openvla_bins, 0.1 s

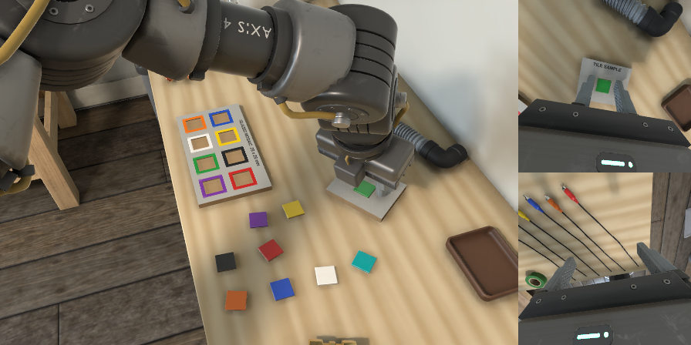R 191 376 204, 5 67 74, 28 71 -65, 110. L 154 10 653, 26 42 87, 79 44 -44, 36. Camera 526, -5 -67 -74

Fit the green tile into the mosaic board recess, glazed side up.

128 128 128 128 128 128 255 128 129 129 128 128 128 82
